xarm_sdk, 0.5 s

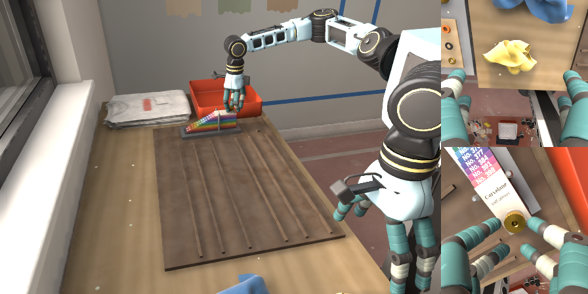R 389 -543 911, 0 0 -100, -57 -82 0, 30, tips 18 -23 131, 19 23 131, -19 15 128, -19 -14 128. L 418 259 1072, 0 0 -100, 0 -100 0, 112, tips 19 66 131, 19 -66 131, -19 -66 131, -19 66 131. Base. Camera 704 509 1434, -20 -82 -54, -97 25 -1
right.set_servo_cartesian([388.8, -543.0, 911.4, 179.8, 0.2, -34.8])
right.set_gripper_position(232)
right.move_thumb(18.1, -23.4, 130.6)
right.move_index(18.6, 23.2, 130.9)
right.move_middle(-18.6, 15.2, 128.5)
right.move_ring(-18.6, -13.8, 128.0)
left.set_servo_cartesian([418.2, 258.8, 1071.6, -180.0, 0.1, 0.0])
left.set_gripper_position(850)
left.move_thumb(18.6, 66.1, 131.0)
left.move_index(18.6, -66.1, 131.0)
left.move_middle(-18.6, -66.1, 131.0)
left.move_ring(-18.6, 66.1, 131.0)
base.move(0.0, 0.0, 0.0)

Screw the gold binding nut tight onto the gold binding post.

right.set_servo_cartesian([388.6, -564.6, 911.2, 179.9, 0.1, 36.9])
right.set_gripper_position(235)
right.move_thumb(18.0, -23.3, 130.4)
right.move_index(18.6, 23.1, 130.9)
right.move_middle(-18.6, 22.9, 131.1)
right.move_ring(-18.6, -22.8, 130.6)
left.set_servo_cartesian([418.1, 258.7, 1071.7, -180.0, 0.1, 0.0])
base.move(0.1, 0.1, 0.0)
